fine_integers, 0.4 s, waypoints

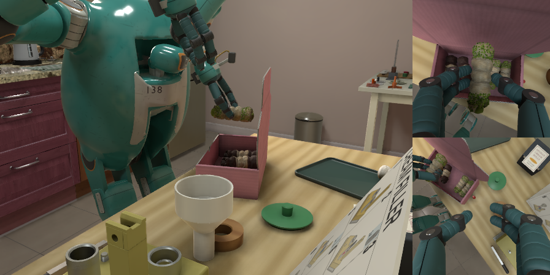R 457 -182 336, 15 37 -92, 93 -38 0, 28, tips 0 -23 145, 12 22 146, -12 22 146. L 363 29 182, 43 27 -86, 55 -84 2, 31, tips 0 24 145, 12 -23 146, -12 -24 146. Base. Camera 959 -701 403, -65 70 -30, 73 68 0
45714,-18237,33626,-23822,-16045,-5024,2758,0,-2291,14544,1152,2177,14649,-1152,2177,14649,36277,2933,18250,-27848,-8329,-7697,3082,0,2427,14490,1152,-2290,14649,-1151,-2438,14613,0,0,0

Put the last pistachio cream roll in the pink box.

45742,-18217,33552,-23816,-16037,-5009,2761,0,-2352,14527,1151,2157,14624,-1152,2157,14623,37307,3944,8731,-27507,-8748,-7729,1658,0,2132,14407,1151,-2054,14595,-1152,-2250,14576,-1,-2,-1
